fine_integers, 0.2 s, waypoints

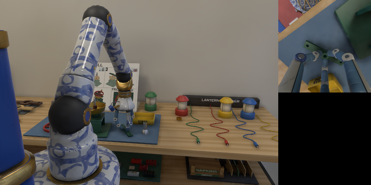R 486 99 30, -4 -4 -100, 64 77 -6, 17, tips 0 -15 146, 15 8 146, -14 9 146. Base. Camera -398 -445 503, 85 45 -28, 47 -88 0
48552,9920,2996,-10542,-29300,885,1681,0,-1534,14578,1493,805,14647,-1441,885,14626,0,0,0

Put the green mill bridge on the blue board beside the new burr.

48507,9948,2934,-10549,-29303,880,1786,0,-1650,14589,1596,879,14648,-1549,954,14622,1,-2,0
